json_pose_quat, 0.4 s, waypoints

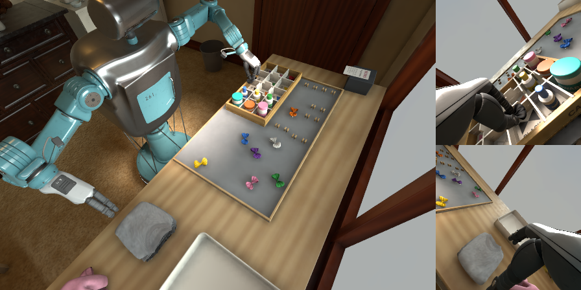R 417 -458 212, 0 0 -100, 99 17 0, 96, tips 15 -12 123, 21 106 124, 4 106 125. L 437 386 93, 14 0 -99, -99 0 -14, 1, tips 15 -32 125, 17 -51 125, 7 -45 63. Base. Camera 850 -415 763, -39 45 -81, 81 58 -7
{"right": {"position": [0.417, -0.458, 0.212], "rotation": [0.002, 0.644, 0.765, 0.001], "gripper": 0.096, "thumb": [0.015, -0.012, 0.123], "index": [0.021, 0.106, 0.124], "middle": [0.004, 0.106, 0.125]}, "left": {"position": [0.437, 0.386, 0.093], "rotation": [0.050, -0.706, 0.705, -0.048], "gripper": 0.001, "thumb": [0.015, -0.032, 0.125], "index": [0.017, -0.051, 0.125], "middle": [0.007, -0.045, 0.063]}, "base": [0.000, 0.000, 0.000]}

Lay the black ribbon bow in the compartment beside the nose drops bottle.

{"left": {"position": [0.440, 0.386, 0.061], "gripper": 0.000, "thumb": [0.016, -0.046, 0.121], "index": [0.018, -0.045, 0.122]}}
